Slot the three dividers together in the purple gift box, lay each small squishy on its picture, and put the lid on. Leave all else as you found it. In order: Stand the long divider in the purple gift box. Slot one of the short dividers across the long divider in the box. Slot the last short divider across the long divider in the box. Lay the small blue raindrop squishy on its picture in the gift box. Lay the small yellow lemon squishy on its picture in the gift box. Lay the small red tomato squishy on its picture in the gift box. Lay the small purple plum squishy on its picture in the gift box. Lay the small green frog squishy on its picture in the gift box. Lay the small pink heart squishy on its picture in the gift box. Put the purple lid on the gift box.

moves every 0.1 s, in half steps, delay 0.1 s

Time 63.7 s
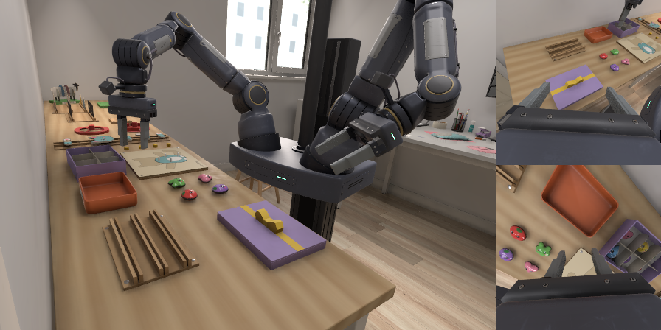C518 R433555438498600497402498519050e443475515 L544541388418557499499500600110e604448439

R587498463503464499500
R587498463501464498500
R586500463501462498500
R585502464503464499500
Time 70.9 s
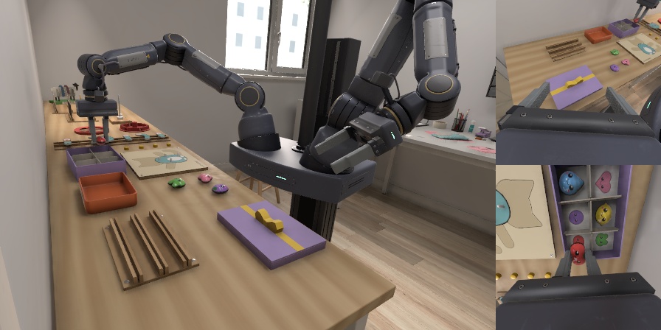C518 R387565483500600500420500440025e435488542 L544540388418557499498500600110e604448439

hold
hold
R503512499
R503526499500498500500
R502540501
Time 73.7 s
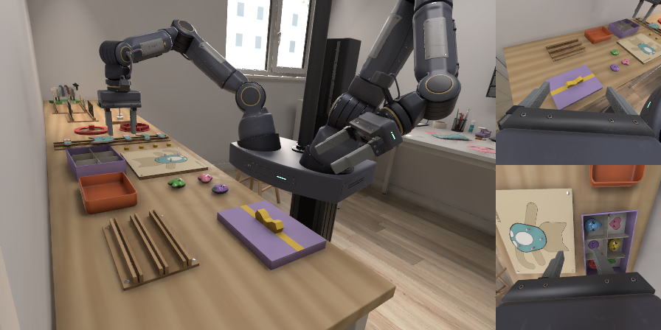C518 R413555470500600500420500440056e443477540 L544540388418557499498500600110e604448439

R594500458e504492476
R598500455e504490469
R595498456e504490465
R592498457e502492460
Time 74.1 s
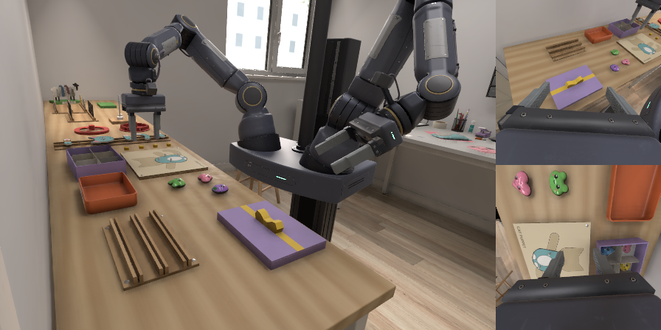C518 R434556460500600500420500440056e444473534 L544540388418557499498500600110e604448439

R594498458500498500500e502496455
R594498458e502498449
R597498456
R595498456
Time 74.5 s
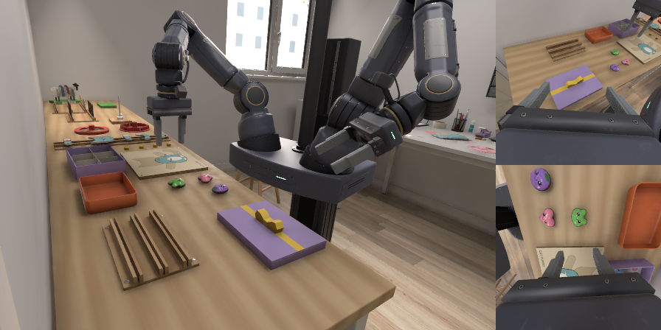C518 R455555451499600500421500439056e445472524 L544540388418557499498500600110e604448439

R595500456
R592500457
R595504456
R589514460
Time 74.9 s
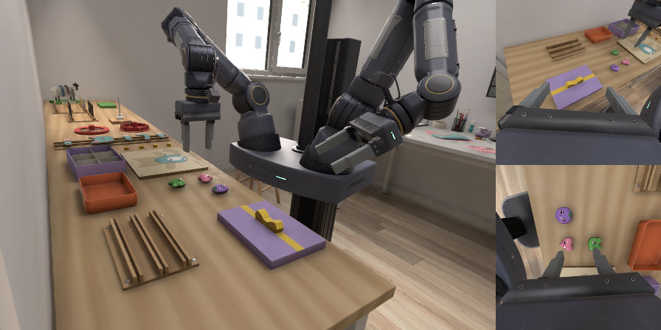C518 R476555441499600501421500439056e447472509 L544540388418557499498500600110e604448439

R566534472
R535550484
R515546496
R504530502
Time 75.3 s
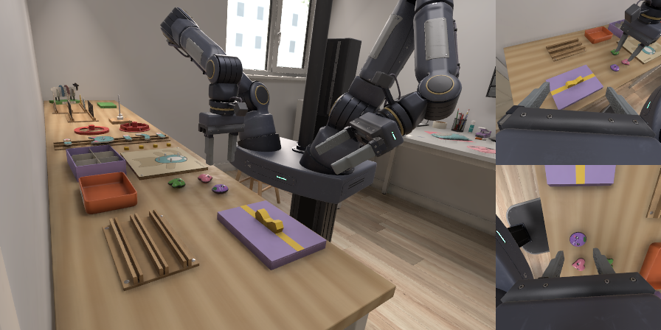C518 R490563434500600501421500439056e450476494 L544540388418557499498500600110e604448439

R501514503
hold
hold
hold
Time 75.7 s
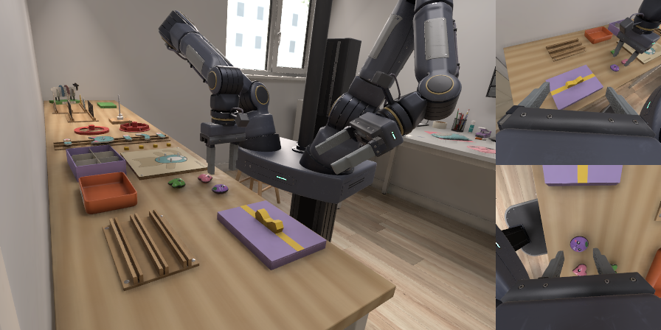C518 R490567434500600500421500439056e450477492 L544540388418557499498500600110e604448439

hold
R499500502
hold
R498500504
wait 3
R499508502500494500500
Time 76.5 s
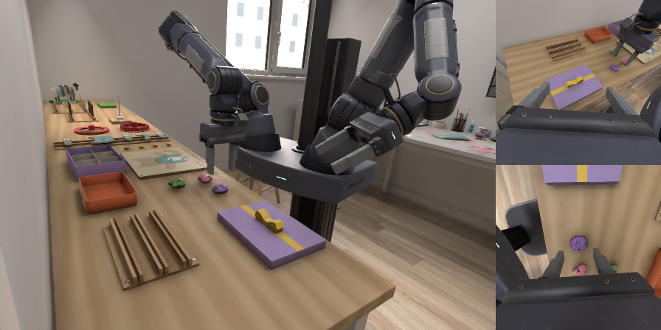C518 R490567434500600500421500439056e450477493 L544540388418557499498500600110e604448439

R500520500498490499500
R500538500498488499500
R497552501500488500500
R499550502
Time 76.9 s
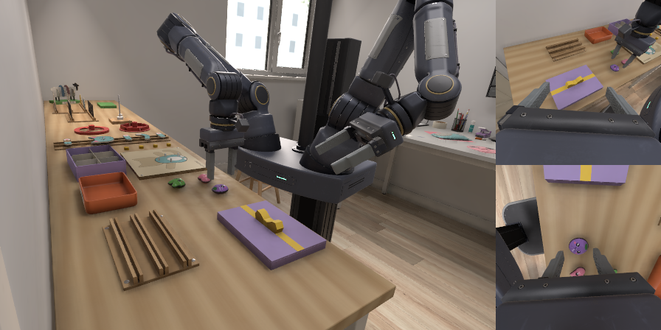C518 R490572433500600500425500434056e448480491 L544540388418557499498500600110e604448439

R501534503500498500469
R501516503
R499504502
hold
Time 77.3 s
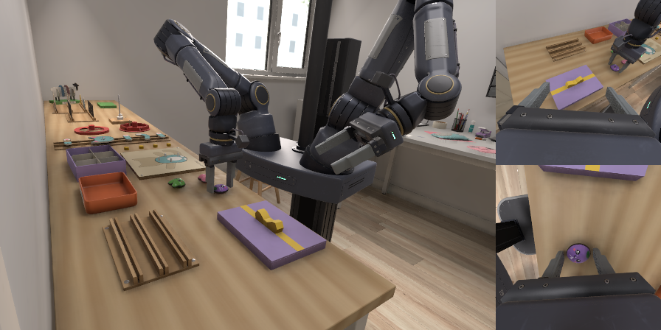C518 R490580434500600500427500432056e447484488 L544540388418557499498500600110e604448439

R501500503
R501500503500500500496
hold
hold
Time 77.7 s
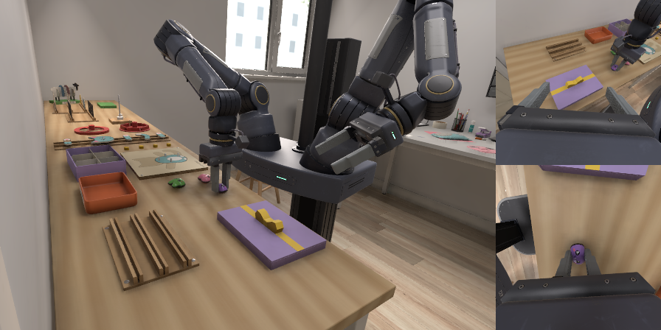C518 R490580434500600500427500432024e447484488 L544540388418557499498500600110e604448439

hold
R499484502
R499466502
R499444502e502480520
R498428504
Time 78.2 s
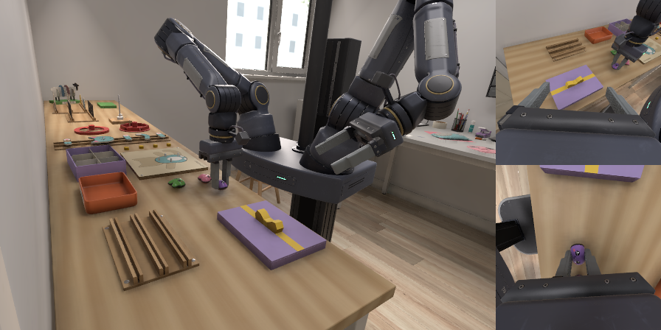C518 R490577434500600500427500432024e448482489 L544540388418557499498500600110e604448439

R486416507
R468412515
R441436525500502500500
R418466535500504500500
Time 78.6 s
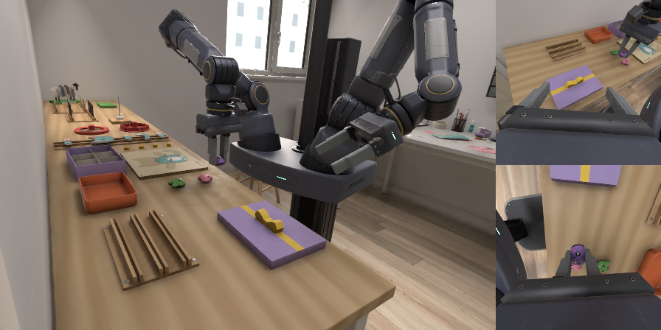C518 R486559435500600500427500432024e448475499 L544540388418557499498500600110e604448439

R405486540500504500500
R405496540
R405500540500502500500
R406500538500504500500
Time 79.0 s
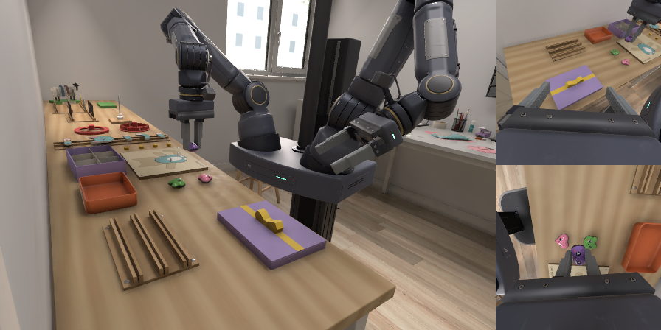C518 R466555443500600500425500433024e445473515 L544540388418557499499500600110e604448439

R405500540501504503500
R405498540501504503500e489510545
R405498540
R405500540500502500500
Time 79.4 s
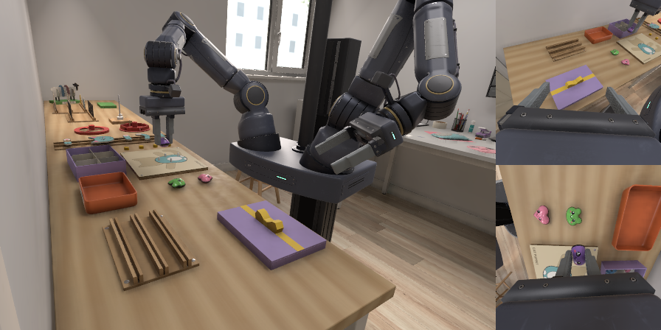C518 R445555451500600500423500436024e443474526 L544540388418557499499500600110e604448439

R403500539500504500500
R406500538
R405500540499504502500
R405500540499504502500
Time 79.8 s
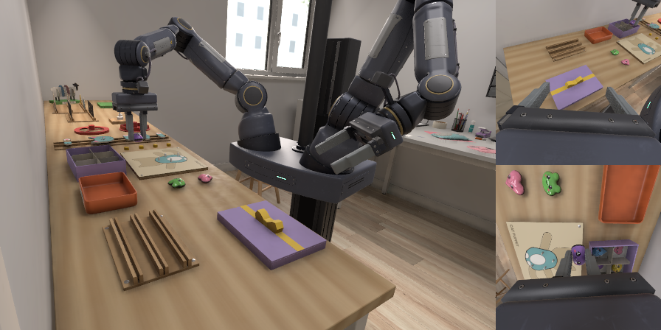C518 R424555459501600500422501437024e441477533 L544540388418557499498500600110e604448439

R405502540
R408508537502502501500
R431528529
R457544519499502502500
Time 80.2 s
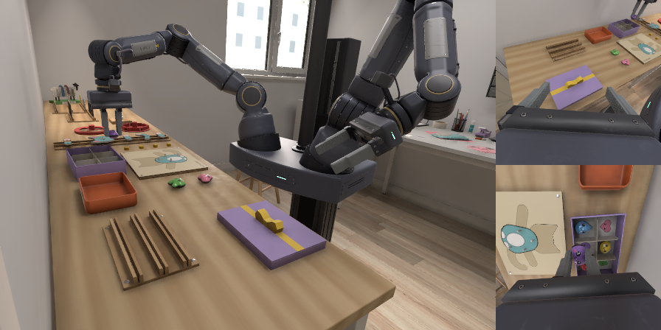C518 R403556468500600500421500439024e438482536 L544540388418557499498500600110e604448439

R481540509499502502500
R497528503
R503514499
hold
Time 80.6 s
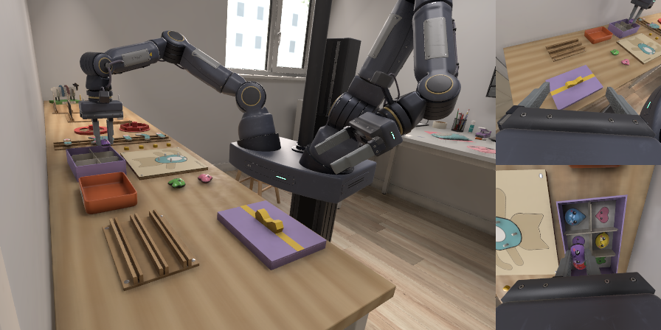C518 R397565470500600500420500440024e435487536 L544540388418557499498500600110e604448439

hold
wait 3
R504498500
hold
hold
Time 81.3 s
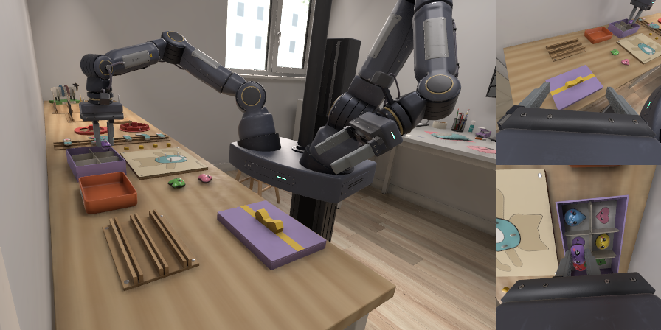C518 R397565470500600500420500440024e435487536 L544540388418557499498500600110e604448439

hold
R502512501
R502526501
R502540501
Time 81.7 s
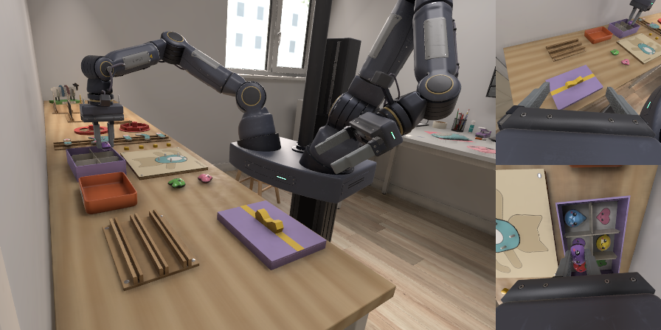C518 R397567470500600500420500440024e435488536 L544540388418557499498500600110e604448439

R502546501
R502540501500502500500
R502530501500502500516
R502516501
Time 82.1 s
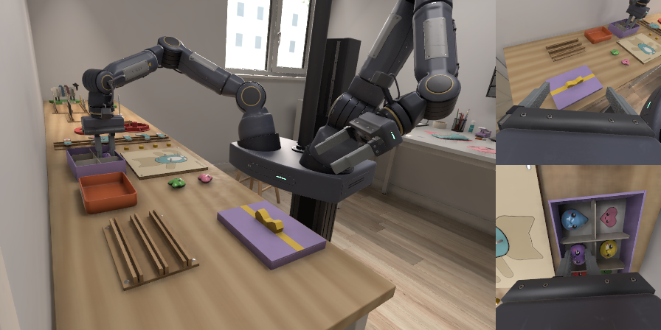C518 R397576470500600500420500440024e433492535 L544540388418557499498500600110e604448439

hold
hold
hold
hold
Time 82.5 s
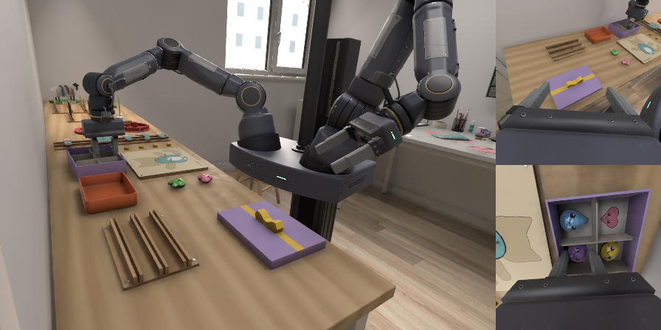C518 R397578470500600500420500440040e432493535 L544540388418557499498500600110e604448439

hold
R502486501
R502468501
R502444501
R507426499500500500510
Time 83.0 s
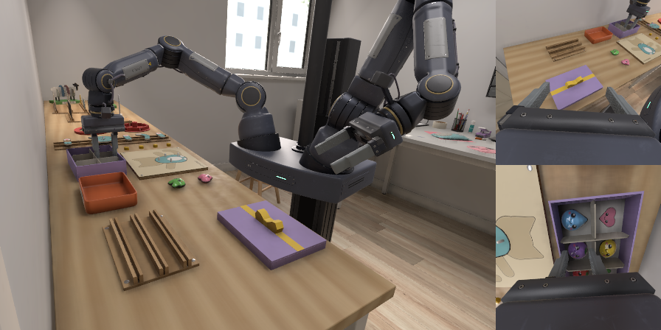C518 R397573470500600500420500440040e433491535 L544540388418557499498500600110e604448439

R529420488
R552430474500498500500
R574458464
R590482458
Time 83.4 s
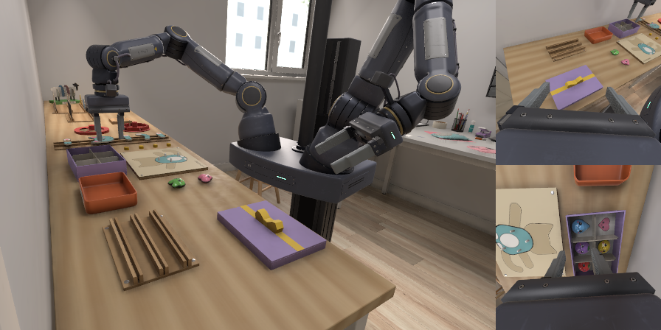C518 R405558466500600500420500440050e437483535 L544540388418557499498500600110e604448439

R595496456500498500500
R596498454
R596498454e503494468
R596498454
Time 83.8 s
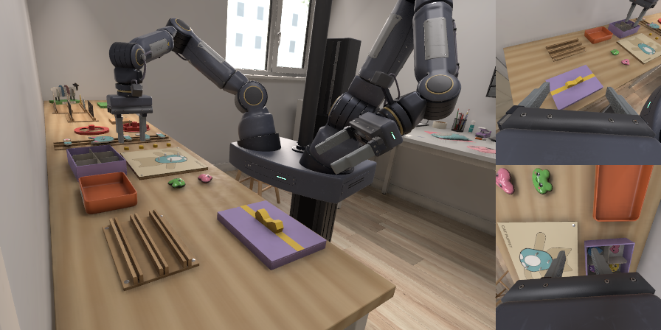C518 R426557456499600500421500439050e440478531 L544540388418557499498500600110e604448439

R596500454501498498500
R593500455
R596502454498498499500
R590508458
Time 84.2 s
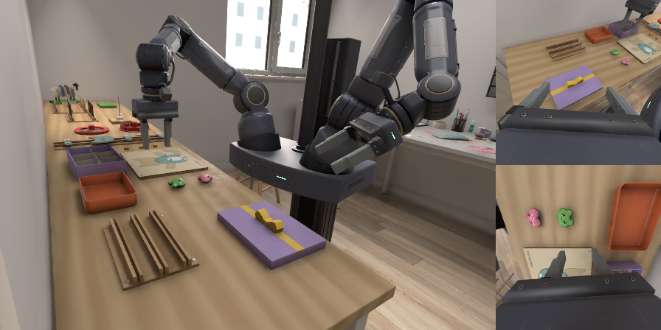C518 R446557445500600501421500438050e441476521 L544540388418557499498500600110e604448439

R570528469
R543544481
R519542491
R505530498500498500500
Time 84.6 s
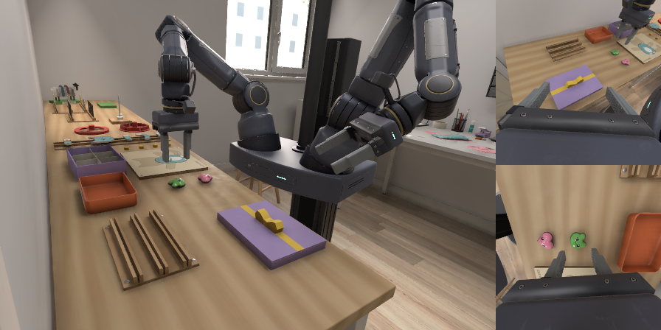C518 R460564439500600500422500438050e442478511 L544540388418557499498500600110e604448439

R501516503
hold
R499500502
hold
hold
